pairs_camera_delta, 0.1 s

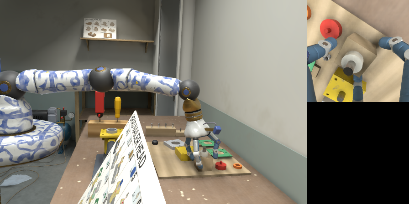R 175 202 891, 22 96 15, -96 23 -12, 77, tips 0 -46 146, 41 23 147, -40 23 147. Base. Camera 400, 3 -98 -18

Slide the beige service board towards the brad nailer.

position x=+0 y=+4 z=+1 grip=-1 thumb thumb_x=+0 thumb_y=+0 thumb_z=+0 index index_x=+0 index_y=+0 index_z=+0 middle middle_x=+0 middle_y=+0 middle_z=+0 | base forward=+0 left=+0 turn_left=+0.0
